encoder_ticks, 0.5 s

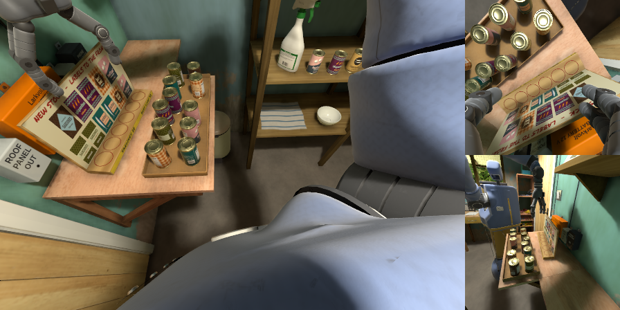R joints 137 11 -108 108 -66 39 75, 613 116 262, 3 2 -100, -41 91 1, 123, tips 0 -75 177, 15 71 178, -15 71 178. Torso joints 548. Base. Camera 118 -32 500, 49 -23 -84, -42 -91 0
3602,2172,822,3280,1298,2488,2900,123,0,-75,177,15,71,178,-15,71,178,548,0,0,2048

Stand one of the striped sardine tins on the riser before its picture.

3597,2257,700,3303,1408,2439,2301,87,0,-61,177,15,47,178,-15,47,178,548,0,0,2048
